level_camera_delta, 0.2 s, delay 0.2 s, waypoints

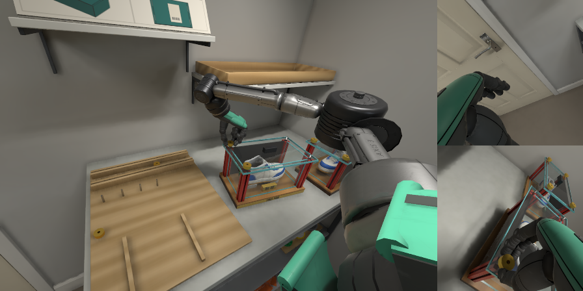R 69 320 556, 1 100 1, 91 -1 41, 17, tips 15 31 125, 24 62 125, 6 63 125, -10 42 56, -22 42 51. L -470 124 8, 0 100 0, 66 0 -75, 96, tips 15 12 123, 21 -106 124, 4 -106 125, -13 -107 122, -28 -104 102. Base. Head -42 26. Camera 495, 4 52 85, 100 -9 0

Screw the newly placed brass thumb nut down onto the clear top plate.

R500496500499438500506t500496500i500504500m500504500r499500500l501499500 L501500499501500500500 B500500500
